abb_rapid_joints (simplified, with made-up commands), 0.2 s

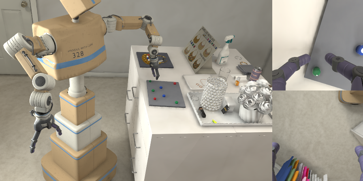R joints -47 138 11 79 -48 38 30, 405 -525 176, 0 0 -100, 0 100 0, 126, tips 0 -74 146, 0 74 147. L joints 85 71 -102 110 -77 -20 -81, 327 487 57, 11 20 -97, 86 -51 -1, 24, tips 0 21 146, 0 -20 146. Torso joints 623. Base. Camera 1188 -994 1071, -47 68 -56, 78 62 9
T_ROB_R: MoveAbsJ [-47.0,137.8,11.3,79.2,-48.3,37.7,29.7], v10, fine, tool0;
T_ROB_R: g_MoveTo 126.1;
T_ROB_R: Set_thumb [0.0,-74.4,146.1];
T_ROB_R: Set_index [0.0,73.6,146.7];
T_ROB_L: MoveAbsJ [85.5,70.9,-101.9,110.3,-77.4,-20.4,-81.3], v10, fine, tool0;
T_ROB_L: g_MoveTo 23.9;
T_ROB_L: Set_thumb [0.0,20.6,146.0];
T_ROB_L: Set_index [0.0,-19.9,146.3];
Set_torso [623.3];
Set_base [0.0,0.0,0.0];

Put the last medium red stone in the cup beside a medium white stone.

T_ROB_R: MoveAbsJ [-46.6,137.8,11.2,79.3,-48.6,38.0,29.6], v10, fine, tool0;
T_ROB_L: MoveAbsJ [91.1,62.6,-107.7,106.6,-74.7,-14.9,-84.2], v300, fine, tool0;
T_ROB_L: g_MoveTo 24.3;
T_ROB_L: Set_thumb [0.0,20.2,146.1];
T_ROB_L: Set_index [0.0,-19.9,146.7];
Set_torso [620.9];
